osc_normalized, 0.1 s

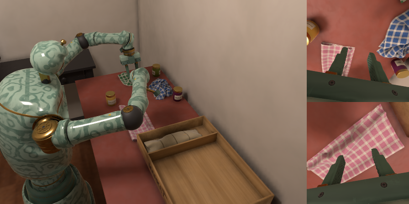R 536 -57 90, 1 -1 -100, -41 -91 1, 56. L 578 222 154, 7 -19 -98, 100 -1 7, 42. Base. Camera 239 -1020 906, 28 75 -60, 93 -35 -1

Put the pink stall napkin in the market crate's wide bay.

[-0.010, 0.031, 0.010, -0.005, 0.005, 0.117, -0.02, 0.007, 0.038, 0.032, -0.018, -0.006, 0.003, 0.24, 0.000, 0.000, 0.000]
